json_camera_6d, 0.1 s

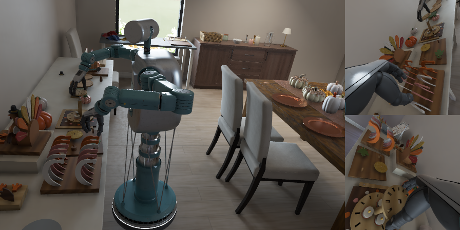R -600 -150 1781, -12 88 46, -46 36 -81, 91, tips 15 -7 124, 24 99 125, 6 99 125. L -345 71 1205, -11 89 44, 90 28 -34, 42, tips 15 -18 124, 24 -76 126, 7 -75 125. Base. Camera 907, 11 -89 -43
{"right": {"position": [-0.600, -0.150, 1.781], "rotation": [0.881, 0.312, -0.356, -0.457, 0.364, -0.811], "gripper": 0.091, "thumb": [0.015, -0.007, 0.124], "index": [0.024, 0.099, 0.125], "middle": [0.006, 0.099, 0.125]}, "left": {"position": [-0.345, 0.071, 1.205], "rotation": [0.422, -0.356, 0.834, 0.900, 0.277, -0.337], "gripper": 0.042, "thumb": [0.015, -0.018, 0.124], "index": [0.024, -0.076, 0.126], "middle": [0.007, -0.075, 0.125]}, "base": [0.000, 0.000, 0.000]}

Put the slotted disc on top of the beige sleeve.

{"right": {"position": [-0.602, -0.138, 1.787], "rotation": [0.881, 0.312, -0.356, -0.457, 0.364, -0.811], "gripper": 0.076, "thumb": [0.016, 0.003, 0.126], "index": [0.023, 0.092, 0.126], "middle": [0.006, 0.095, 0.125]}, "left": {"position": [-0.344, 0.071, 1.205], "rotation": [0.422, -0.356, 0.834, 0.900, 0.277, -0.337], "gripper": 0.043, "thumb": [0.015, -0.017, 0.124], "index": [0.024, -0.076, 0.126], "middle": [0.007, -0.075, 0.125]}, "base": [0.000, 0.000, 0.000]}
